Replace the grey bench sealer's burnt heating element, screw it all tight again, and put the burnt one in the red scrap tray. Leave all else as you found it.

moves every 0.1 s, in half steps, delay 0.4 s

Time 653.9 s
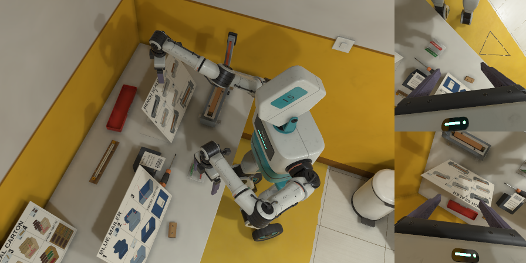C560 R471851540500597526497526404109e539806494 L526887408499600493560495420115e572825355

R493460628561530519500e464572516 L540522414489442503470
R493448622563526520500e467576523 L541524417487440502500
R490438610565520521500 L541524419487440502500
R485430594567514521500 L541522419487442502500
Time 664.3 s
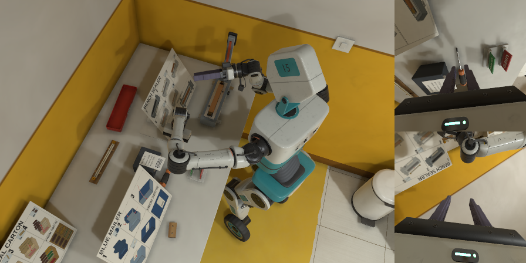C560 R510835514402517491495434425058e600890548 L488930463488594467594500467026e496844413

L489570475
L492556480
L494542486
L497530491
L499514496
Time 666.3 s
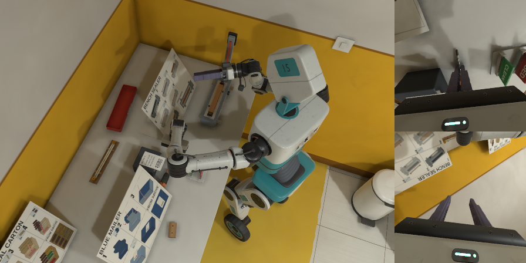C560 R510835515402517491495434425058e600890548 L485947457489594467595500467005e495851412

L518428516502462480500
L512446527502450473500
L508458534502444473500
L505464535502444473500
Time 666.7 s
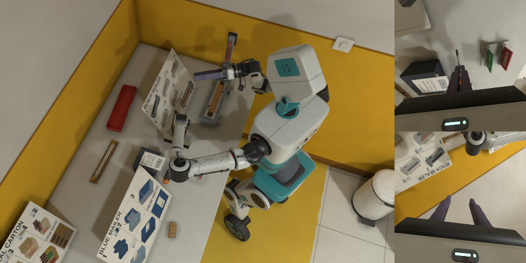C560 R510835515402517491495434425058e600890548 L489934456489594468595500469005e497848406

L504464539504444474500
L504464539506444475500
L502462540506444475500
L502462540504444474500e498500506
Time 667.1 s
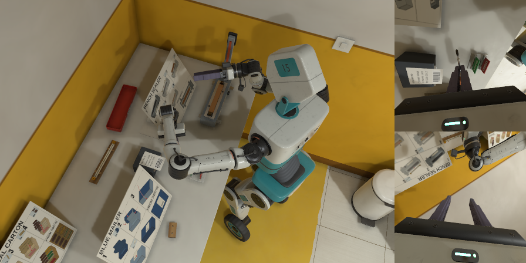C560 R510835515402517492495434425058e600890548 L492920463521594473598481509005e497845408

L501460542504444474500e500498500
L499460542504444474500e503500490
L497460541505444472500
L497460543505444472500
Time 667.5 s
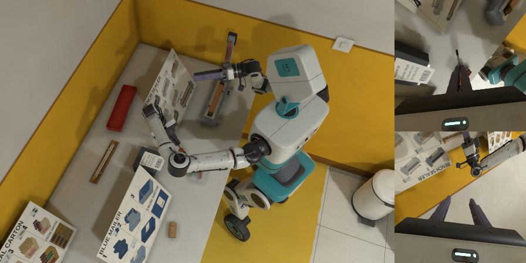C560 R510835515402517491495434425058e600890548 L493912470545589489583463543005e496846411

R503506499499500497500 L496460545506442475500
R515538486498498487500 L494460544506442475500
R528572473497494476500 L493458542505444472500
R533588471495494471500 L490458543505444472500
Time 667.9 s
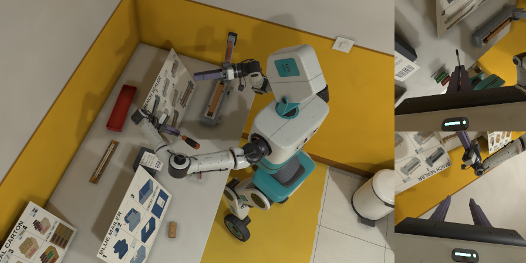C560 R510835515402517491495434425058e600890548 L493903481563575519543446573005e496846409

R534590471495494469500e514512509 L489460543505444472500
R537590470495494469500e518504523 L489460543507444473500
R534584473496494472500 L488462538505446477500
R520552483498496480500 L493476523503468484500
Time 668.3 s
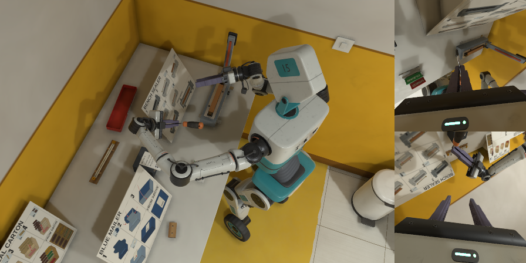C560 R514846511405528489489434426058e600892547 L491894490562561549497439580005e498848402

R506518494 L498490508502490494500
hold
hold
R478512497
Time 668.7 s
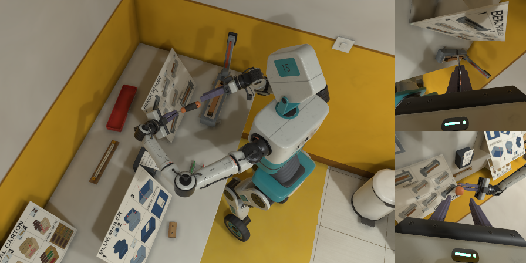C560 R521863505412545484479434427058e604895549 L489886498549550572458441569005e503851391

R454528492
R444534491
R446530491
R454526492
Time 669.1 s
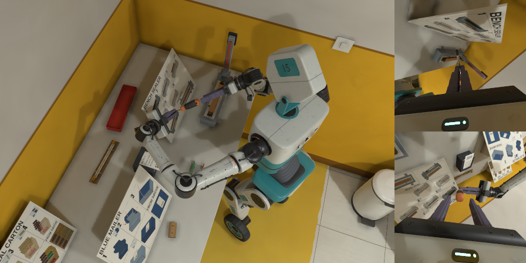C560 R521865505414548483478435427058e604896549 L489885499547548574454441567005e504851390

R464520493
R480510498
R494504498
hold
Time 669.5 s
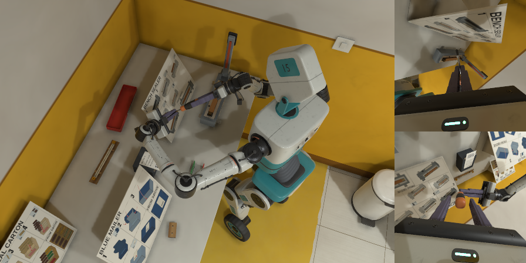C560 R509872503414549483477435427058e603897546 L489885499547548574454441567005e504851390

R500498500500500500460
R500498500500500500460
R500500500500500500460
hold
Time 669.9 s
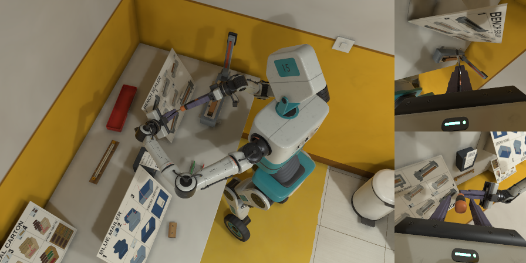C560 R506875502414549483477435427058e603898544 L489885499547548574454441567005e504851390

R500500500500500500460
R500500500500500500471
hold
hold
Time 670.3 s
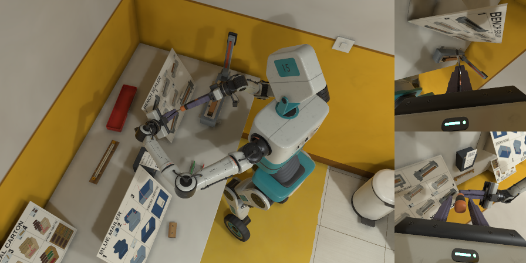C560 R506874502414549483477435427050e603898544 L489885499547548574454441567005e504851390

hold
hold
L500500500500500500535
hold
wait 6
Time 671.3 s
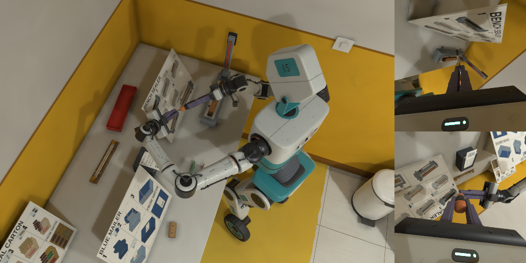C560 R506874502414548483477435427028e603898544 L489885499547548574454441567006e504851390

L494496486499502502532
L486488464498506506500
R510504514506494489500 L499504464494518513500
R529512541514486469500 L532542485488532525500
R543516564521478454500e486416556 L555570505483542532500
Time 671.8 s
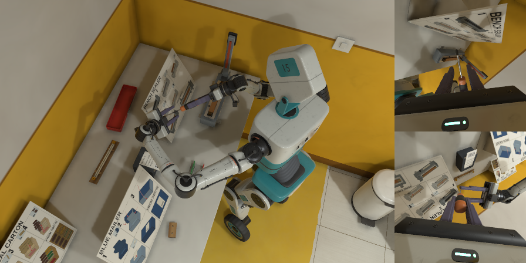C560 R506874502414549483477435427028e603898544 L489885499547548574454441567040e504851390

R550514568525476449500e491396567 L561578511483546534500
R552512567525476449500e497386562 L560578509482546536500e480478548
R552512567525478449500e504386552 L558576508482546536500
R553510570524478451500e507384538 L556572508483544534500
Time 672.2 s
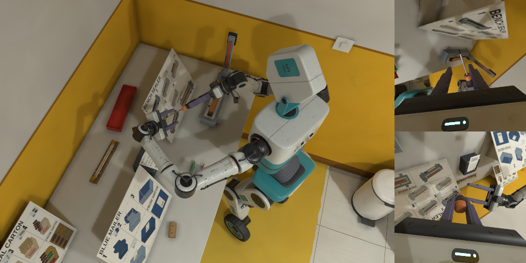C560 R508876506421558482474442423028e601893547 L490888494550557565470441575063e503851391

R553508571522476450500e505386523 L554574509483544534500
R553508571522476450500e503392505 L552574508484546537500
R553508571524478451500e499402489 L554574509484546537500
R541518557520484462500e497432484 L551572510485544535500
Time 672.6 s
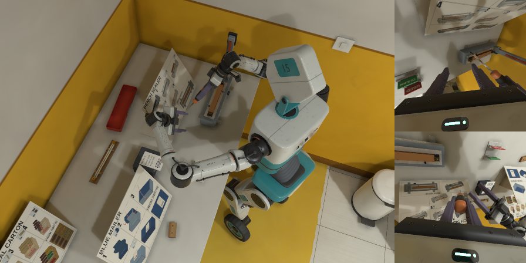C560 R518879519448584483472465411028e601869561 L502903496551575541508448585072e499846401

R520540529511492480500e503470497 L549570511485544535500
R506544508e512496510 L537554508487534527500
R501524503e508498509 L519524506
L504504499499502502500
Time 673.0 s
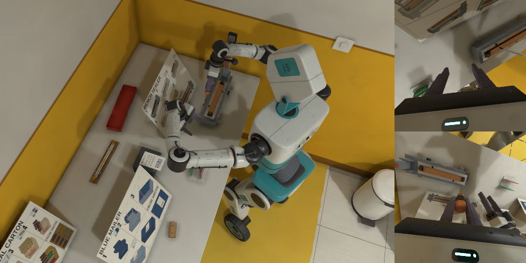C560 R530881534486599493480491402028e601846562 L514919498538591514550467580072e495842417

hold
L500500500
R500500500500522500500e503486499
R500502500500564500500
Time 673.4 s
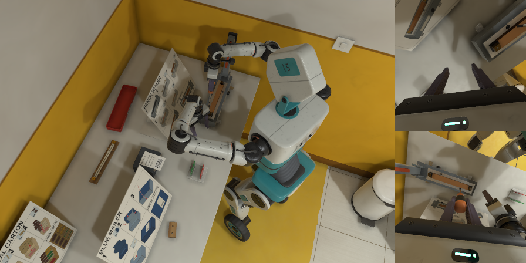C560 R534888541500600500485500401028e602842563 L523932500518598496576489564072e495840434

R502502501500594500500e504486501
R502502501500602500500
R501502503500602500500
R500502500500602500500
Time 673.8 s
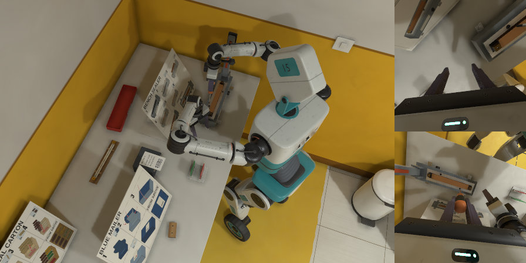C560 R534888540500600500479500402028e603841563 L523933500518598496576489564072e495840434

R500504500500602500500e504494501
R500504500500602500500
R499502502499604502500
R501502503500604500500
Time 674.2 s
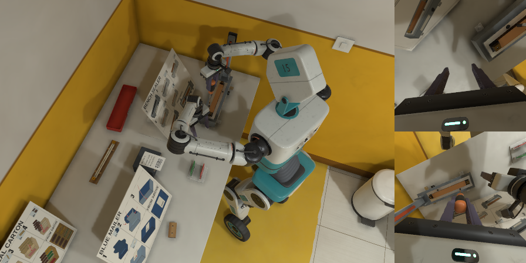C560 R534889541500600500418500442028e604839563 L523932500518598496576488564072e495840434

R502502501500580500500
R500502500500538500500
R500500500
hold
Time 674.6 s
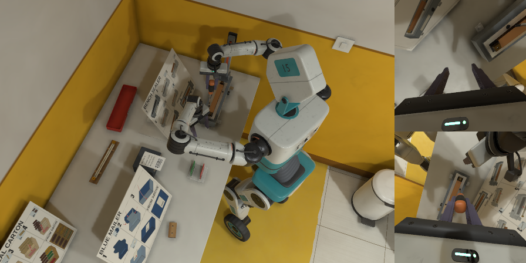C560 R534890541500600500400500507028e604838563 L523932500518598496576488565072e495840433

hold
R502508501e505498504
R503518499
R502518501
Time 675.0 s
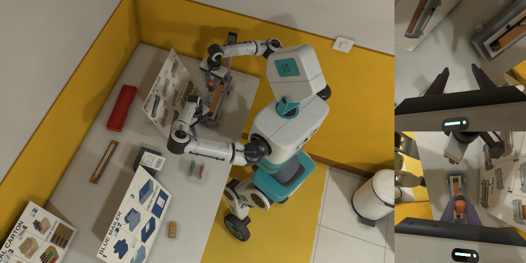C560 R534890541500600500414500551028e604839563 L523932500518598496576488565072e495840433

R500514500
R500508500
hold
hold
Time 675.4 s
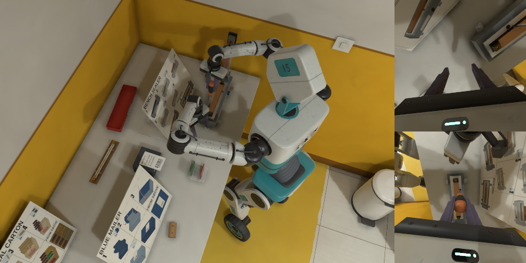C560 R535893541500600500414500551028e605839564 L523932500518598496576488565072e495840433

hold
R500500500
R498502499
R498508499
R500512500
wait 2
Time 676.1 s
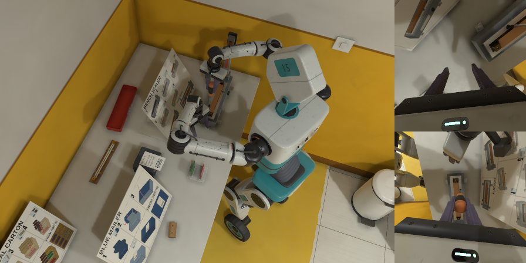C560 R535894541500600500414500551028e605840564 L523932500518598496576488565072e495840434

R500506500
hold
R500506500500494500500
R500506500500458500500
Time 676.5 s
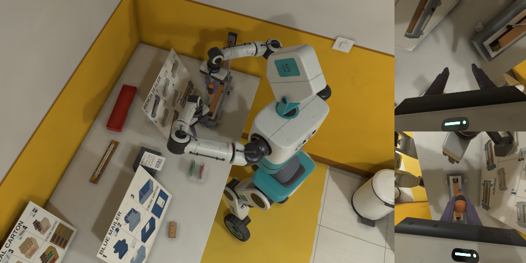C560 R534895541500600500414500551028e605840564 L523932500518598496576488564072e495840434

R500506500500418500500
R500506500500402500500e501504503
R500506500500398500500
R499506502500398500500
R498506499500398500500
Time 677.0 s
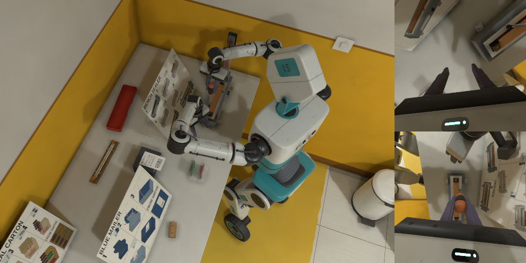C560 R534895541500600500408500539028e605841565 L523932500518598496576488564072e495840434

R498504499500398500500
R498504499500398500500e500504500
R500504500500398500500
R500504500500398500500
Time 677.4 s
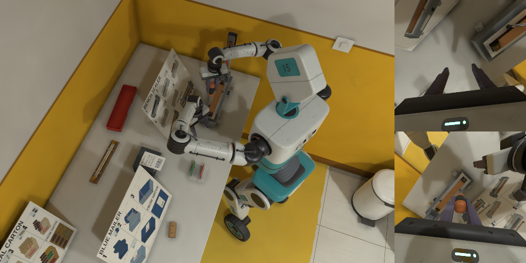C560 R534895541500600500406500465028e605842565 L523932500518598496576488565072e495840434

R498504499500398500500e500502500
R498504499500404500500
R500504500500440500500
hold
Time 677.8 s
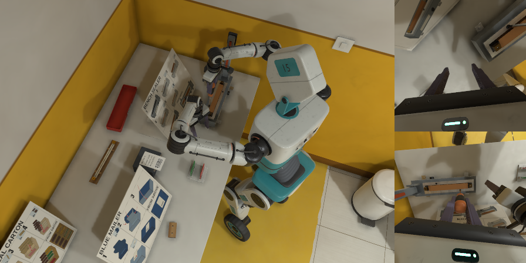C560 R534895541500600500457500410028e604843565 L523932500518598496576488564072e495840434

hold
hold
R498504499500452500500
R498504499500406500500
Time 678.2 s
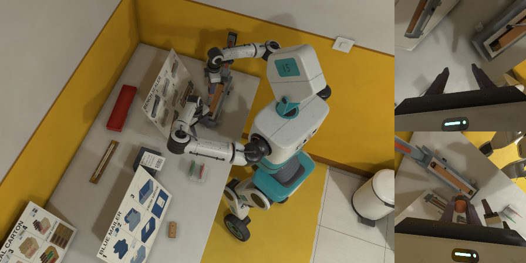C560 R534895541500600500519500402028e604843564 L523932500518598496576488564072e495840434

R500504500500392500500e498500499
R499504502498390499500
R500504500498388499500
R500504500500388500500
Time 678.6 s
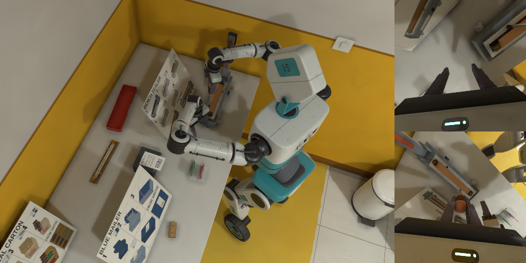C560 R534895541500600500534500406028e604844564 L523932500518598496576488565072e495840434

R500504500500388500500e503504503
R500504500500390500500
R500504500500390500500
R500504500500390500500e502500501
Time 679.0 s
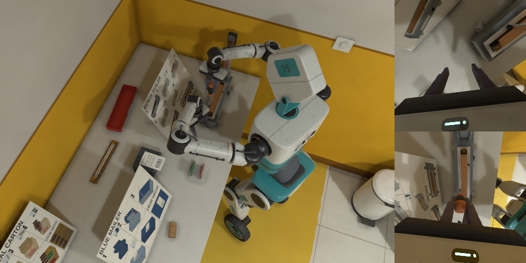C560 R534895541500600500592500461028e603844564 L523932500518598496576488565072e495840433

R500504500500388500500
R500504500498388499500
R499504502498390499500
R500504500500398500500
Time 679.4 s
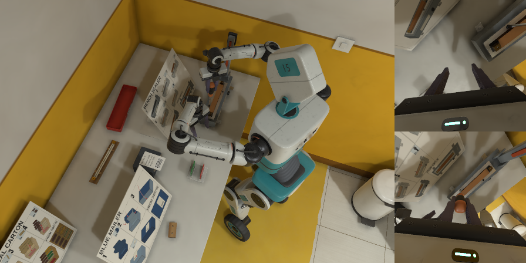C560 R534895541500600500591500542028e603845564 L523932500518598496576488565072e495840434

R500504500500436500500e505500504
R500504500500476500500
hold
hold
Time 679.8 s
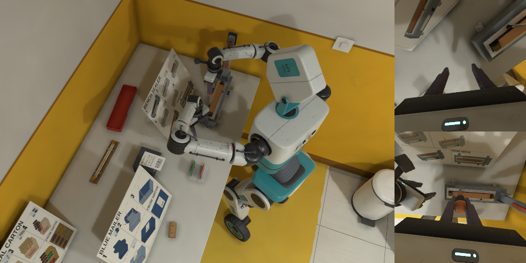C560 R534895541500600500529500596028e603846564 L523932500518598496576488564072e495840433

R500496500
R499490502500508500500
R499490502500546500500
R500496500500586500500
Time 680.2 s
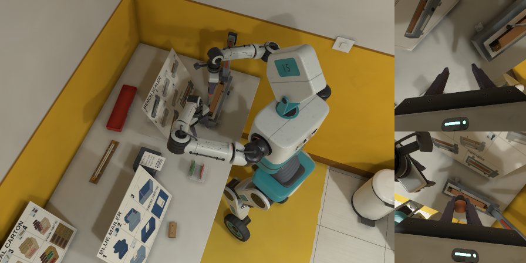C560 R534895541500600500500500600028e603845564 L523932500518598496576488565072e495840434

R500500500500604500500e502496501
R500500500500606500500
R500498500500606500500
R500500500500606500500e502496501
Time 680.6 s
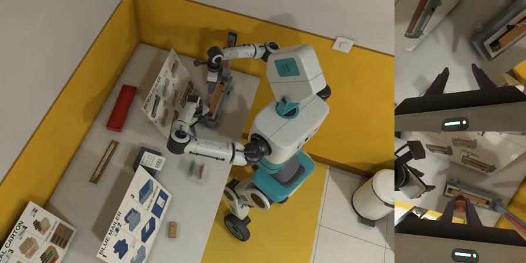C560 R534894541500600500524500597028e603845564 L523932500518598496576488564072e495840434

R500500500500606500500
R500498500500606500500
R500498500500606500500
R500500500500606500500e504494501
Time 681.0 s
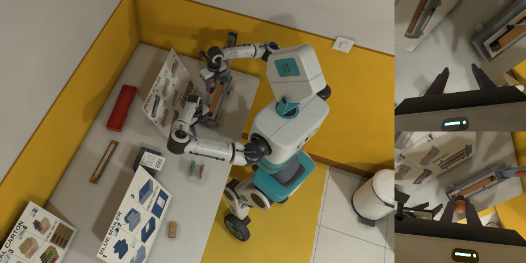C560 R534894541500600500587500550028e603844564 L523932500518598496576488564072e495840434

R501500498500606500500
R500500500500606500500
R500500500500606500500e502496501
R500500500500606500500
